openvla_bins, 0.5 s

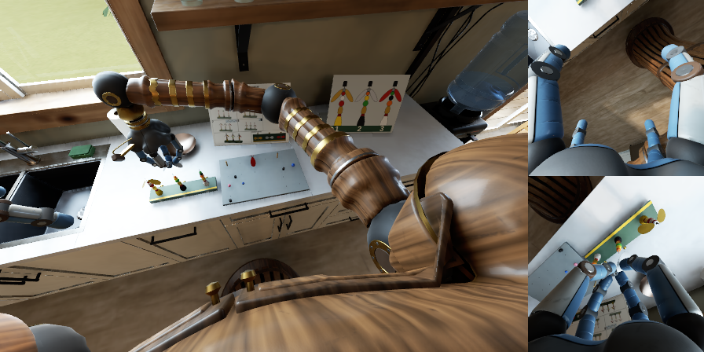R -361 -55 668, 0 55 84, -34 -79 51, 5, tips 0 -13 180, 23 0 178, -1 12 181, -23 0 179. L -410 108 243, 0 54 84, 90 -37 24, 195, tips 0 110 179, 110 0 179, 0 -110 179, -110 0 179. Base. Camera 749, 0 -54 -84

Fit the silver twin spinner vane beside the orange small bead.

119 149 149 128 137 144 0 128 128 128 128 128 128 128 128 128 128 128 128 128 128 128 128 128 128 255 128 128 128 128 128 128 128 128 128 128 128 128 128 128 128
